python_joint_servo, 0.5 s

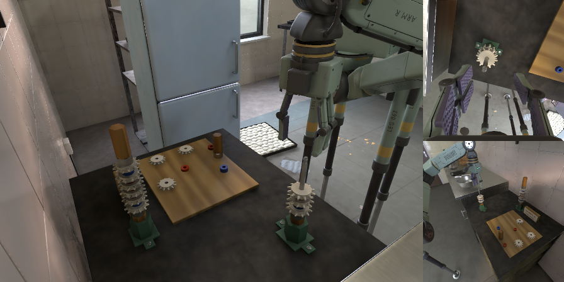R joints -66 114 68 91 64 110 142, 680 121 256, 0 0 -100, 6 -100 0, 62. Torso joints 585. Base. Camera 1101 343 525, -57 -64 -51, -73 69 -5
arm.servo_j([-1.156, 1.998, 1.183, 1.582, 1.109, 1.914, 2.484])
arm.gripper.move(0.062)
torso.move(0.585)
base.move(0.000, 0.000, 0.000)

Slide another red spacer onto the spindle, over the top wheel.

arm.servo_j([-1.009, 2.050, 1.216, 1.705, 1.035, 1.817, 2.225])
arm.gripper.move(0.041)
